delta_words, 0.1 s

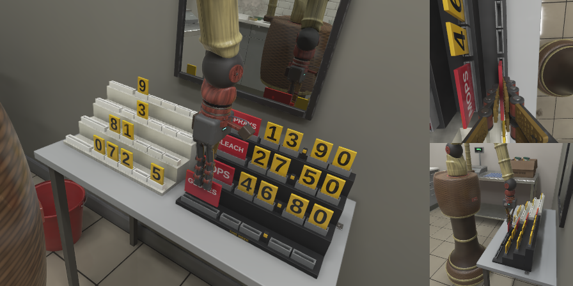R 34 426 579, -1 100 1, -51 1 -86, 5. Base. Camera 1272, 7 49 87, 99 -13 0

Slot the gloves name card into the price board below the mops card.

R down 10 close 4 B500500500
